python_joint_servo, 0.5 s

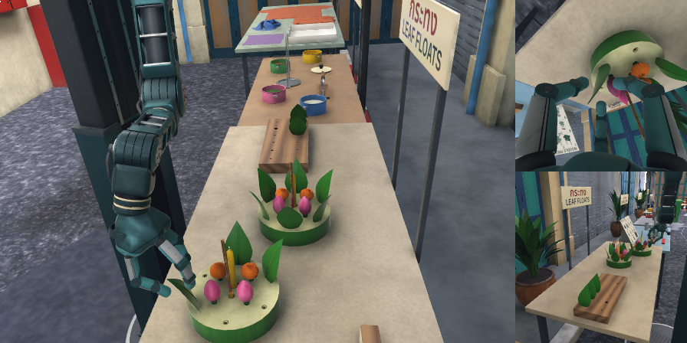R joints 63 11 87 -14 -78 -102, 300 -358 113, 44 6 -90, 62 70 35, 43, tips 0 -31 153, 26 15 152, -26 15 153. Torso joints 839. Base. Camera 690 -760 629, -40 77 -50, 90 42 -8
arm.servo_j([1.104, 0.184, 1.521, -0.246, -1.362, -1.789])
arm.gripper.move(0.043)
arm.move_thumb(0.000, -0.031, 0.153)
arm.move_index(0.026, 0.015, 0.152)
arm.move_middle(-0.026, 0.015, 0.153)
torso.move(0.839)
base.move(0.000, 0.000, 0.000)

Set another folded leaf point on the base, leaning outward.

arm.servo_j([1.099, 0.176, 1.771, -0.235, -1.549, -1.884])
arm.move_thumb(0.000, -0.030, 0.152)
